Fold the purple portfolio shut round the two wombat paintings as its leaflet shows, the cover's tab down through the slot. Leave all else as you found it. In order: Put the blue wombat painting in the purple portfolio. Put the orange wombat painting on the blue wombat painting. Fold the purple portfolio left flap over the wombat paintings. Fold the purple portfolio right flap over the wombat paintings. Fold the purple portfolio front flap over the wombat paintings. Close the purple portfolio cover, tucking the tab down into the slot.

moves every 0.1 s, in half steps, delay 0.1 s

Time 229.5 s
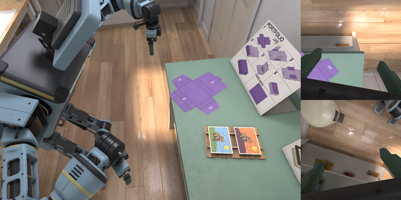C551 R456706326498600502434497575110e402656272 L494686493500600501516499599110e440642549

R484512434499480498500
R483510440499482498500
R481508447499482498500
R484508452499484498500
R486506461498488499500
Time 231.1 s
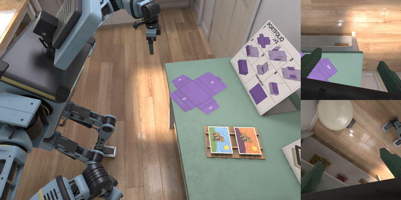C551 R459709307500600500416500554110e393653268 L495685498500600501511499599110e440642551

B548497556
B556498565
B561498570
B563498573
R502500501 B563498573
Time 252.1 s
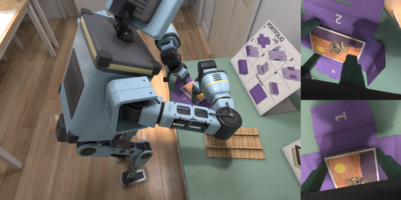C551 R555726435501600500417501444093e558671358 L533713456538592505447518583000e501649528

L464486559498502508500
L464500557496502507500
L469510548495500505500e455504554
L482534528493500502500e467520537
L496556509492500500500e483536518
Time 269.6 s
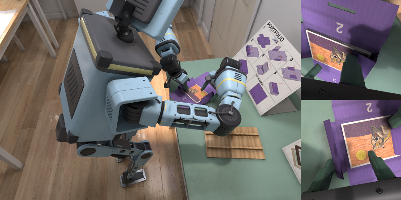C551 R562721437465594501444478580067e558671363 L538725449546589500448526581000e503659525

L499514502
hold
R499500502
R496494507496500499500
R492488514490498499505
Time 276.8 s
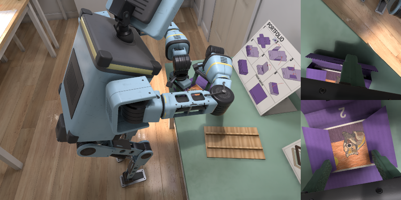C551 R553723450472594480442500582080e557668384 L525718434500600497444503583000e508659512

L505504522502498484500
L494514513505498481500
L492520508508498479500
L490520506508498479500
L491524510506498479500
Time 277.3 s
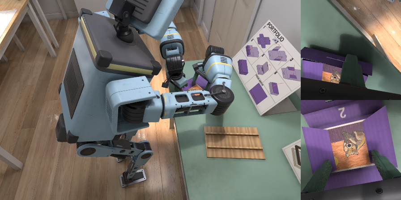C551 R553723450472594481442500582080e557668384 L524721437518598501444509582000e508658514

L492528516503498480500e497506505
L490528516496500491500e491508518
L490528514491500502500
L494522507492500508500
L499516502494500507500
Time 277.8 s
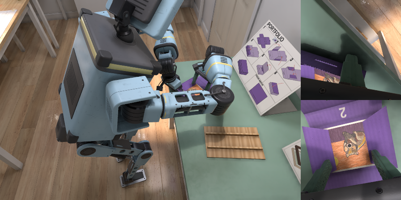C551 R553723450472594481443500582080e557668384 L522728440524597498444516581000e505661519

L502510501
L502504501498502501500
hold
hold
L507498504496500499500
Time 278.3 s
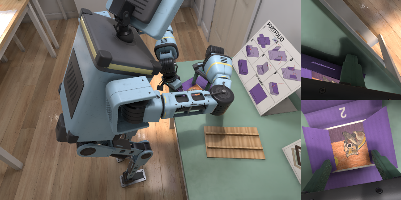C551 R553723450472594481443500582080e557668384 L522728440522597496445516582000e505662520

L513494507493500496500
L512486509487500494500
L511478507481500493500
L513476507479502494500
L514480510479502494500
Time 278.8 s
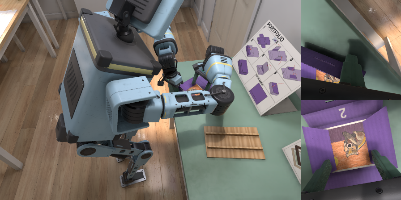C551 R553723450472594481443500582080e557668384 L524724442527595483446530579000e500663529

L517482513478504496500
R499512498 L517484513478504498500e466502543
L516488510480504499500e470502535
L513490507486504498500e476504529
L509492506492502500500e488496513
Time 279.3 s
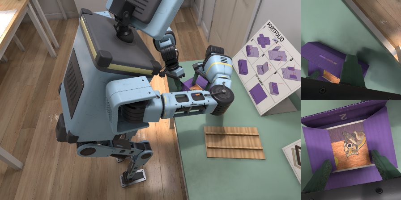C551 R553723450472594481443500582079e557668384 L528721445527590465450544574000e492664539

L509492504e497492505
L509494504498500501500
L511498507
L511504507499502502500
L509508506
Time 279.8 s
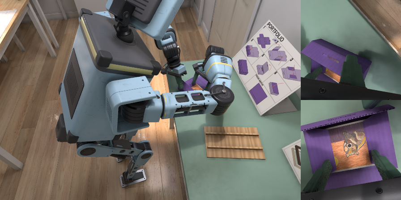C551 R553723450472594481443500582079e557669384 L530719446526589462450546574000e490663540

L509512504
L507518504
hold
hold
hold
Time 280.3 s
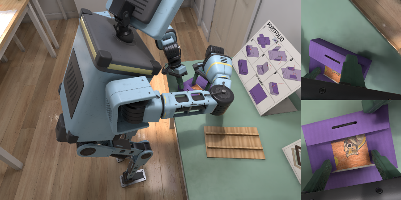C551 R553723450473594481443500582079e557669384 L530721446526589462450546574000e490664541

hold
hold
hold
R504492501503500497500 L504516501
R513472507506500493481 L504520501
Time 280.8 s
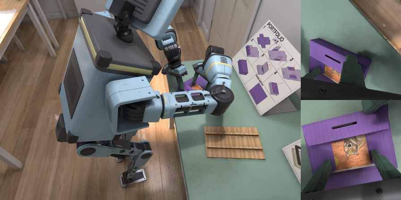C551 R553722450474595481443500582080e557668384 L530721446526589462450546574000e490664541

R537454526510498486500
R560454547513498483468e501458527
R579474562515500481500
R587498569516500479475
R591518572514500477500
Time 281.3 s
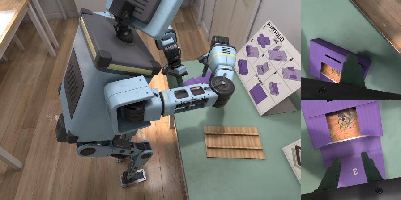C551 R569714462489599492442500582027e557661392 L530721446526589462450546574000e490664541

R589528571514500477473
R579536562514500479500
R565540550513500481500
R549540536510500484500
R531536523509500490500
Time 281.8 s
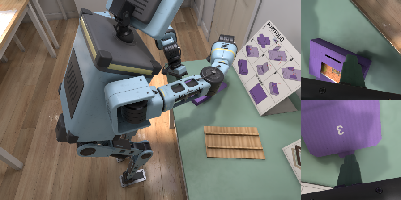C551 R588723477506600504443500582000e550663406 L530721446526589462450546574000e490664541

R515532512506500493500
R505526503
R502516501
hold
R502506501
hold
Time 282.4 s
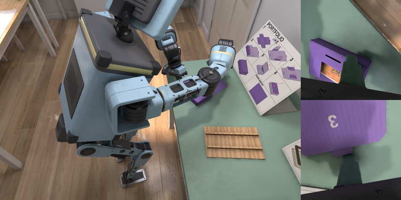C551 R589727479509599506443500582000e549666407 L531721446526589462451546574000e490664541

hold
R499504496e506494493 L501520502
R496502491500502500500 L501522502
R496502491
R497502495
R495498497
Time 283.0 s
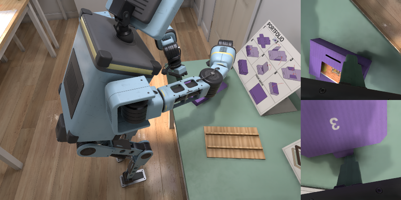C551 R589727477510599507443500582000e551665404 L531721446526589462451546574000e490664541

R495496497
R495494497
R496494499
R500496500501500498500
R505500503506500493500
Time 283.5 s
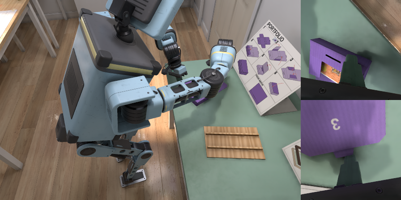C551 R589725477511599507443500582000e551664403 L531721446526589462451547574000e490664541

R507508504509500490500
R503512503509500488500
R498510499506500491500 L501522502501498502500
R495504497
R495500495
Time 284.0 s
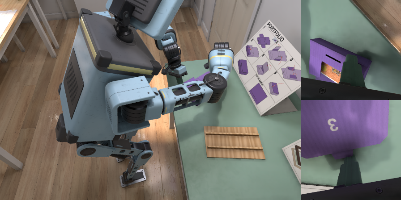C551 R589727477519597513443500582000e554666397 L531721446526588461451547573000e490664541

R495496495
R495496495
R495496495498500501500
R497496497497500505500
R497498497494500509500
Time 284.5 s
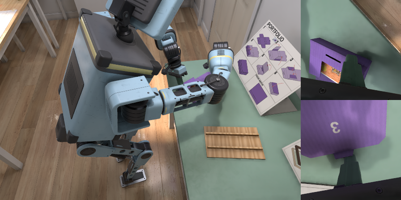C551 R587725476518598512443500582000e554665397 L531721446527588461451547573000e490665541

R495498497491500510500
R493498494490500514500
R493500494490500516500
R491504494490500516500
R489506493493500513500
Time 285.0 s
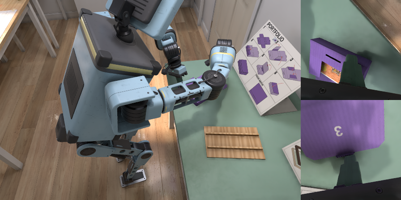C551 R585725475504600503443500582000e552664402 L531721446527588461451547573000e490665541

R489508493494500507500
R491510494497500503500
R493510496
R501500498
R505488505
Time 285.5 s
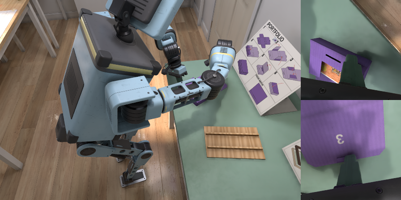C551 R583726474502600501443500582000e552665402 L531721446527588462451547573000e490665541

R508484519
R504490530
R501502533
R498514531
R499522520
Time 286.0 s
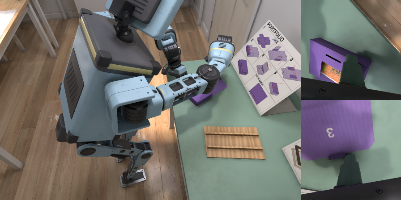C551 R583725480502600501443500582000e547664411 L531721446527588461450547573000e490665541

R502524509
R504516501
hold
hold
R499504496
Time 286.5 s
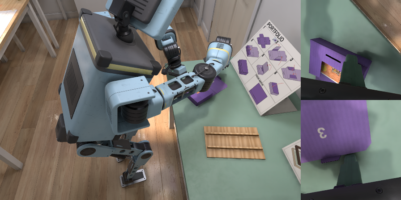C551 R583727481502600502443500582000e546665413 L531721446527588461450547573000e490665541

R496502493500502500500
R494502492
R495500495e509494490
R493496494
R493490496
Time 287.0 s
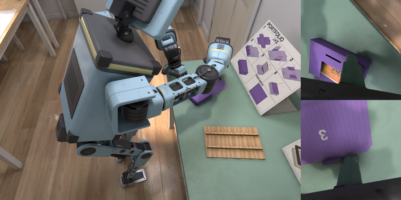C551 R583727480503600502444500583000e548665409 L531721446526588461451547573000e490664541

R496494499
R501500504
R501508504
R501512502
R499510498
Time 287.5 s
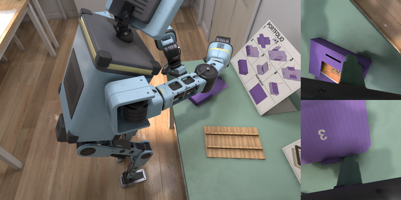C551 R583727480502600502444500583000e547665411 L531721446527588461451547573000e490665541

R497502497
R495492497
R495484497
R493480494
R493476494
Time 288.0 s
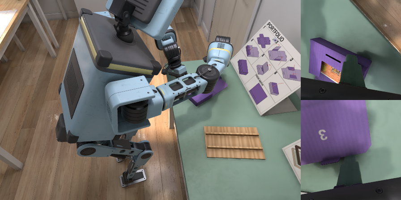C551 R582723480503600502444500583000e549663409 L531721446526588461451547573000e490665541

R489468493
R484458490
R475450483
R466444479e522470462
R456446472e524470455
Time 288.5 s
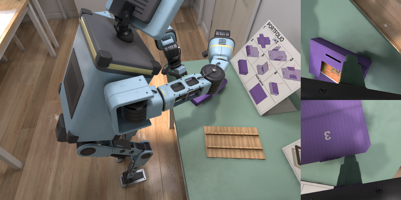C551 R578712477503600502444500583000e553658402 L531721446526588461451547573000e490664541

R455452467
R471472478
hold
R500502500
hold
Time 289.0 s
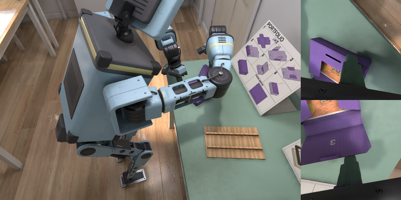C551 R571705472503600502444500583000e556655396 L531721446527588461451547573000e490665541

R498502499499500502500
R482504489498500506500
R463506476498500508500
R451498466497500510500
R451492466497500512500
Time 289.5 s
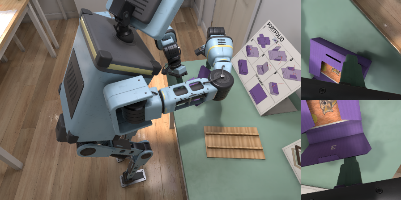C551 R564705468498600500444499583000e557656391 L531721446527588461451547573000e490665541

R469520477493500519500
R488556491489500524500
R505574503487498527500e484532535
R516570510487498526500
R516558510491498520500
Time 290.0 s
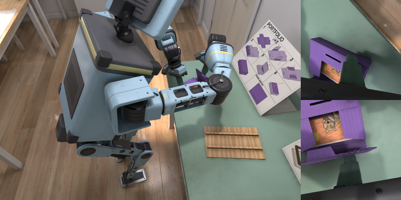C551 R561717466478597491444494583000e555663396 L531721446527588461451547573000e490665541

R511550507496500515500
R511538507506500500500
R511530505514502487500
R506520502515502483500
R502512501511502489500
